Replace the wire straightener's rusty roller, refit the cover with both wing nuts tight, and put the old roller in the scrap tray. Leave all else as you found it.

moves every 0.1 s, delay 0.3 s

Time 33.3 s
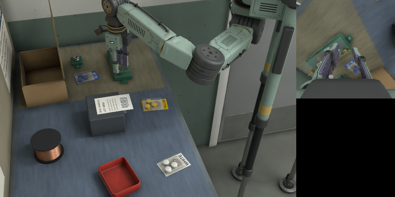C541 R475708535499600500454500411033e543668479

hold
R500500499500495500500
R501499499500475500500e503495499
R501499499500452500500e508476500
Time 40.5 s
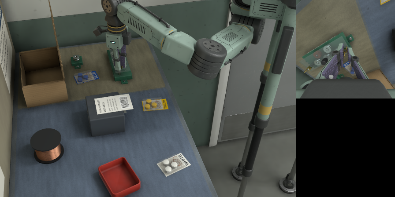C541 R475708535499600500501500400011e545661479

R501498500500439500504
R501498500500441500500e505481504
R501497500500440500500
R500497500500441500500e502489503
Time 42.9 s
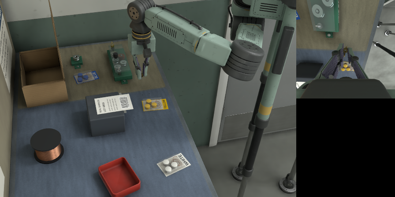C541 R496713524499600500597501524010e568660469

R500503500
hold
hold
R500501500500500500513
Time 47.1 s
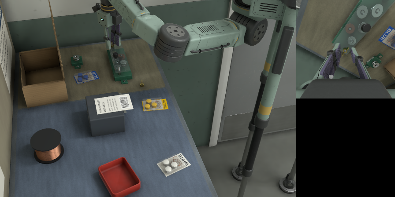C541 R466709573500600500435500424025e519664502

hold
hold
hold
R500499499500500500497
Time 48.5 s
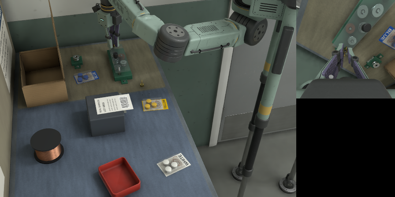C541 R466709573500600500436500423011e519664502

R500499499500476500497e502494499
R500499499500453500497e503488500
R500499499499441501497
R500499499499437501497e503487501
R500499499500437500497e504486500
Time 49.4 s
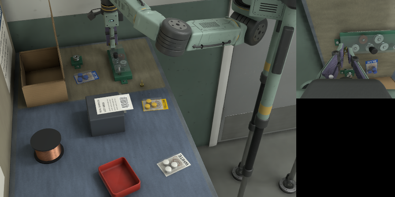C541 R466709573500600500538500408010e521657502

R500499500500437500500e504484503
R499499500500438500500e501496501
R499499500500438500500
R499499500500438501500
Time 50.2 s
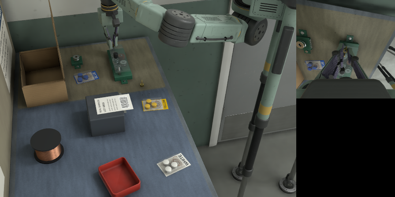C541 R466709573500600500584500555010e523651503

R499499499500438501500
R499499499499437501500e499502500
R499499499499438500500
R499499499500437500500e499501501
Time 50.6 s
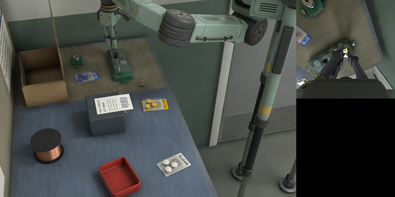C541 R466709573500600501499499600011e523650503

R499499499500438500500e500501500
R499499499500437500500
R500499499500437500500
R500499499499437501500e501497500
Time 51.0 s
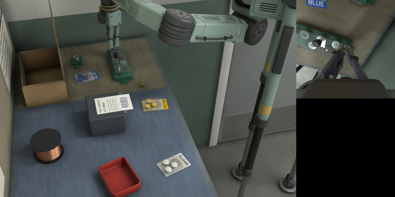C541 R466709573500600500430500571011e523651503

R500499499499442500500
R500499499500463500500
hold
hold
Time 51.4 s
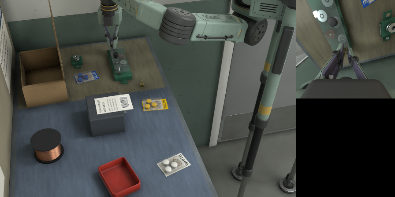C541 R466709573499600500400499490011e523650503

hold
R500499499500525500533
R500499500500549500500e496512498
R500500500500562500500
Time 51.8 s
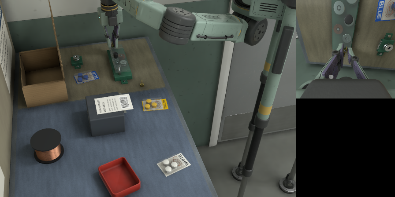C541 R466709573500600500405500468011e523650503

R500500500500563500500e496515498
R500501500500563499500
R500500501499563500500e496511501
R501500501500561500500
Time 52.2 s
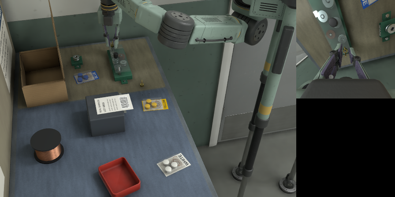C541 R466708573499600500405499532028e522655502

R501500500500561500500e497510500
R500500500500562499500
R500500500500562500500e497508501
R500500500500564500500
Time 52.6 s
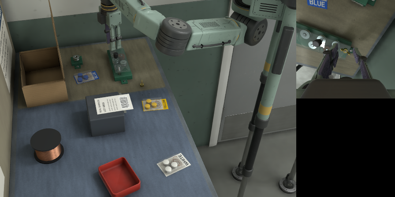C541 R466708573500600500476500597044e520661502

R500500500500562500500e498509500
R500500500500561500500e500497501
R500500499499562500500e502492500
R501500499499562500500
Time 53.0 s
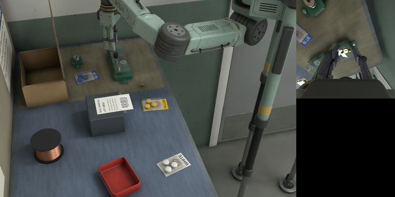C541 R466708573500600501560500580044e519665502

R501500500500562500500e498507500
R500501500500563500500e500502499
R500500500500562500500e502491500
R500500500500562499500
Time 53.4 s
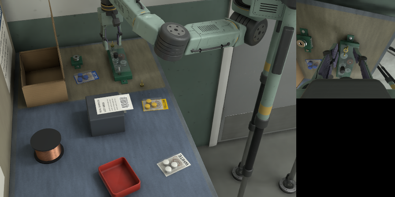C541 R466708573500600500599500516044e519665502

R499499500500562500500e499504500
R499500500500563500500e500500500
R500500499500562500500e502492500
R500500499500561500500
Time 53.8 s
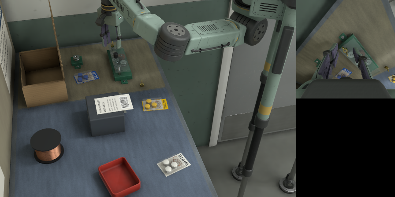C541 R466708573500600500575500433044e519664502

R500500500500562500500e498505501
R500500501500562500500
R500500500500558500464e497507502
R500501500500539500500
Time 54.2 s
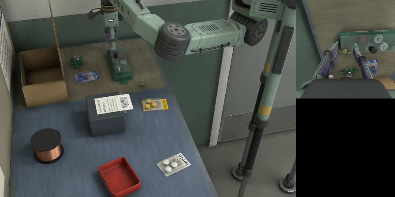C541 R466708573500600500496500400044e519664502

R499500500500519500500
hold
hold
hold
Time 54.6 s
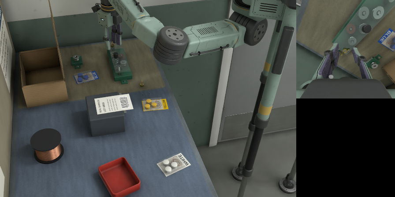C541 R466708573499600500434500425033e519667502

hold
R500500499499475500500e501495500
R500500499499450500500
R500500499500439500497e503489499
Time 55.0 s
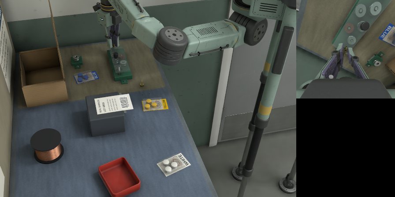C541 R466708573500600501432500427011e519667502

R500500499500437501497
R500500499500437501497e503487500
R500500500500437500497
R500500500500438500497e503489500
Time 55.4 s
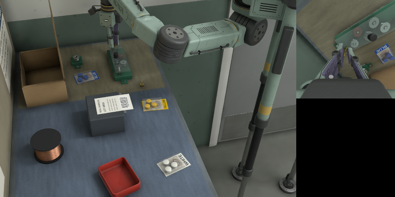C541 R466708573500600500502500400011e519663502

R500500500500437500497e504486500
R500500500500438501497
R500500500500437501497e504486501
R500500500500436500500
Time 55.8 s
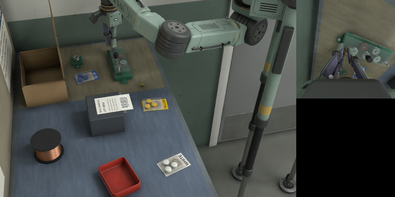C541 R466708573500600500572500430011e521659502

R499500500500437500500e504484503
R499500500500438500500
R499500500500438500497
R499500500500437500497e500498501
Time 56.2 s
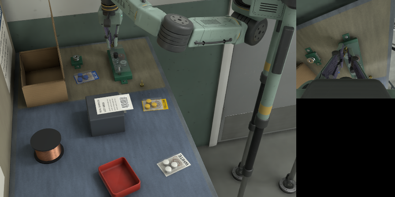C541 R466708573500600500599500513011e522653502

R499500500499438501500
R499500499499438501497e499503500
R499500499500437500500
R499500499500437500500
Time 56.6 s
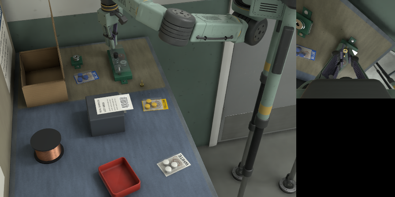C541 R466708573500600501553499585011e523651503

R499500499500436500500e500499500
R499500499499436500500
R499500499499438500500e499501500
R499500499499437500500e500501500
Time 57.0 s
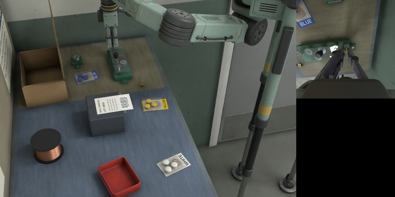C541 R466708573500600501457499590011e523650503

R499500499500438501500
R500500499500438501500
R500500499499441500500e505484503
R500500499499462500500
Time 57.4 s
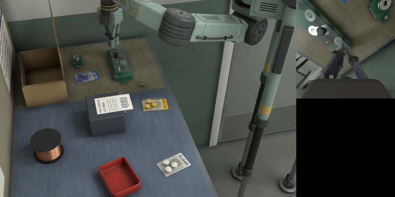C541 R466708573500600500406500534011e523650503

R500500499500484500500
R500500499500497500500
R500500499500500500497
R500500499500504500533
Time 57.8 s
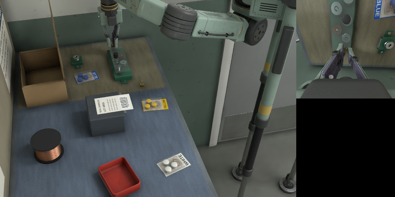C541 R466708573499600500405500469011e524646504

R500500499500525500500
R500500500499547500500e496512498
R500500501499560500500
R500499501500563499500e495514499
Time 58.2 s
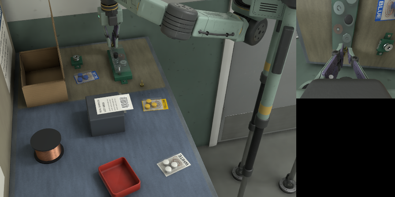C541 R466708573499600500404499473015e524647503

R500500500500562499500
R500500500500562500500e495514499
R500501501500563500500
R500500501500562500500e496511500
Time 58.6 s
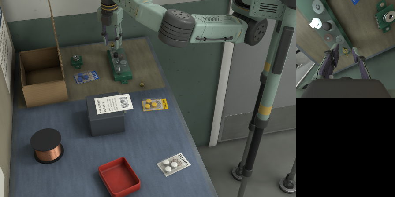C541 R466708573500600500415500552044e522653502

R501500500500561500500
R501500500500562500500e497510500
R500501500499563500500
R500500500499563500500e497509501
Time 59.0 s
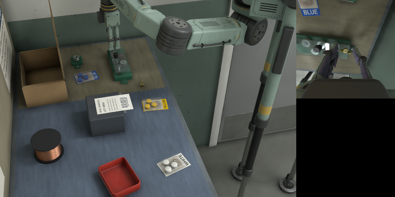C541 R466708573500600500497500600044e521659502

R500500499500562500500
R501500499500562499500e498508500
R500500500500562500500e501495500
R500500500500563500500e502494499
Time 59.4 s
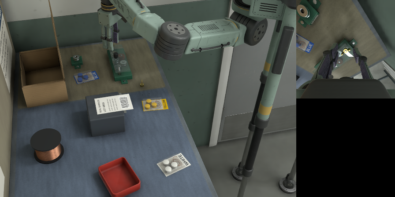C541 R466708573499600500568501573044e519664502

R500500499500562500500e500501500
R500500500500561500500
R500500500500562500500e500497501
R500500500499562500500e502491500
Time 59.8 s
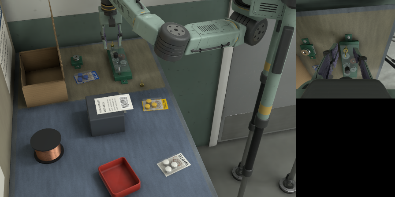C541 R466708573500600500600500494044e520664502

R500500499499562500500
R500500500500562500500e498508500
R499500500500562499500e500500500
R499500500500562500500e502492500
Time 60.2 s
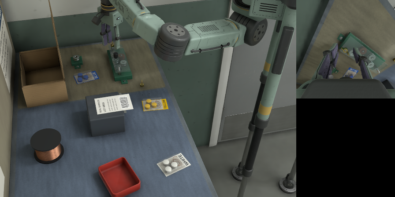C541 R466708573499600500559500419044e519664502

R500500500500562500500e501496500
R500500500500557500464
R500500500500540500500
R500500500500520500500
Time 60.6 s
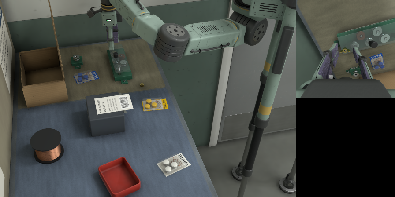C541 R466708573499600500475500403044e520663502

R500500500
hold
hold
hold
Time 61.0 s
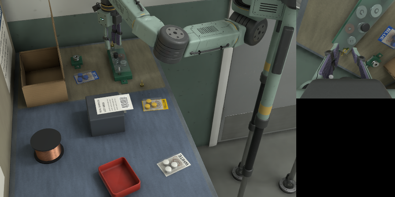C541 R466708573499600500433500426029e519666502

hold
hold
R500500499500475500497e502494499
R500500499500451500497e503487500
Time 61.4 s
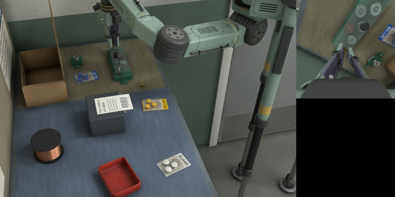C541 R466708573499600500433500426011e519666502

R500500499500438500497
R500500499500437500497e503489500
R500500499500436500497
R500500500500436500497e503486501
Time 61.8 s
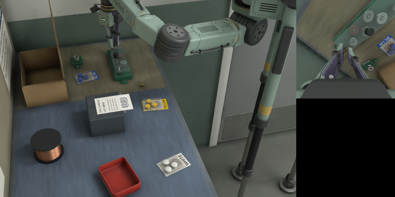C541 R466708573500600500480500402011e520662502

R500500500500437500497
R500500500500437500497e504485501
R500500500500438500497
R500500500499437500497e504483503
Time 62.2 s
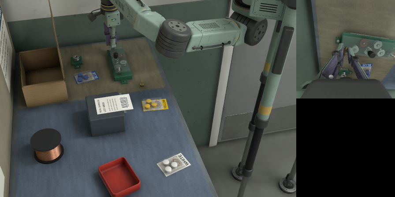C541 R466708573500600500564500424011e521658502

R499500500499437500497
R499500500500437500497
R499500500500436501497e501498500
R499500500499438501500
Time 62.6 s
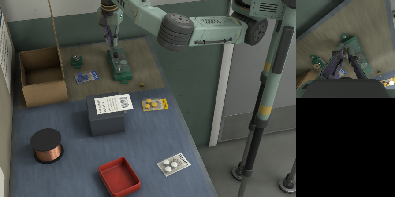C541 R466708573500600500599500490011e522652503

R499499500499438500500e500500501
R499499499500438500500
R499499499500438501500
R499500499499438501500e499503499
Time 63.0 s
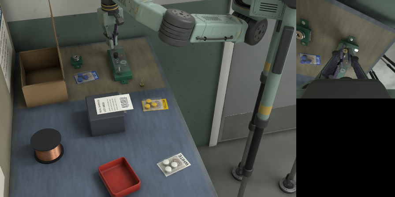C541 R466708573500600500570500571010e523651503

R499500499499438501500
R499500499500438500500e499502500
R499500499500437500500e500500500
R499499499500436500500
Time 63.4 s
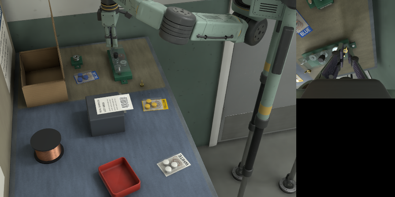C541 R466708573500600500479500598011e523651503

R499500499499438500500e499502500
R500500499499437500500
R500500499500437500500
R500500499500442501500
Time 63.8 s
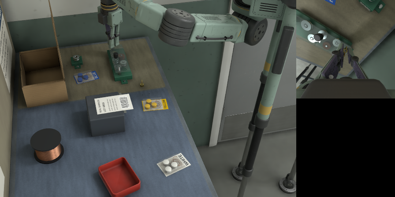C541 R466708573500600500411500545011e523651503

R500500499499461500500e504489502
R500500499499484500500
hold
hold
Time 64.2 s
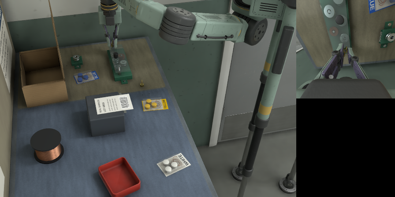C541 R466708573500600500404500471011e524648503

R500500499500525500533
R500500499500549500500e496513497
R500500499500562500500
R500500501500562500500e495514499
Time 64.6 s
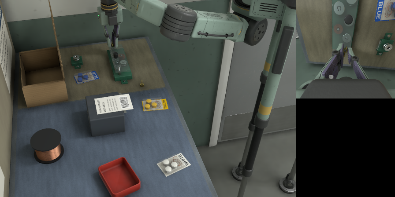C541 R466708573499600500402499479011e524648503

R500500502500563499500
R500500501499562500500e495513500
R500500500500562500500
R501500500500562500500e497511499
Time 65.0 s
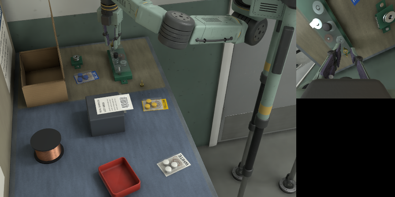C541 R466708573499600500415499553036e522655502

R500500500500562499500
R500500500499561500500e497509501
R500500500500562500500
R501500500500562500500e498511499
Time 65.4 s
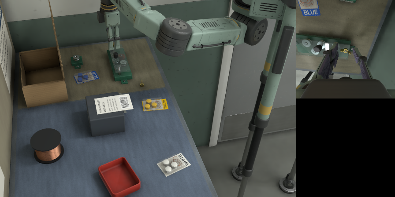C541 R466708573500600500498500600044e520660502

R501500500500562500500
R500500500499562500500e501495500
R500501500499561500500e502491500
R500500499500562500500
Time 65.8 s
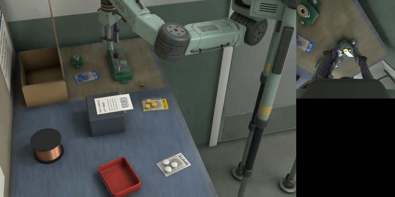C541 R466708573499600500576500564044e519665502

R500500500500562499500e498509500
R500500500500562499500e501496500
R500500500500562500500e502491500
R500500499500561500500
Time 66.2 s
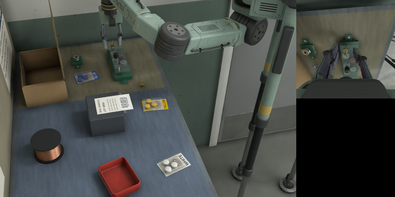C541 R466708573500600500598500482044e519665502

R500500499500561500500e498506501
R499500500500562500500e500498501
R500500500500563500500e502492500
R500500500500562500500
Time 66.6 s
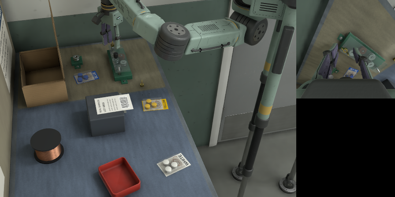C541 R466708573500600500559500419044e519664502

R500500500500563500500e498508500
R499500500500559500464
R499500500500540500500e499505500
R500500500500519500500
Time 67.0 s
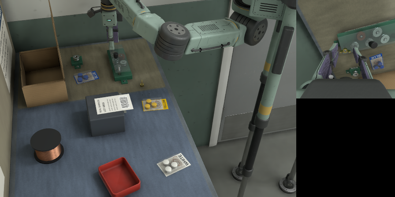C541 R466708573500600500475500403044e519664502

R500500500500506500500
hold
hold
hold
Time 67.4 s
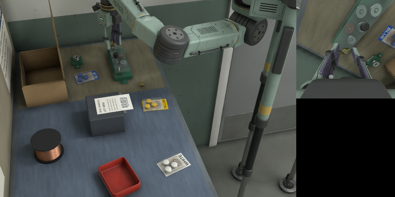C541 R466708573500600500432500426025e519666502

hold
hold
R500499499499475500497e501495500
R500499499499450500497e502490500
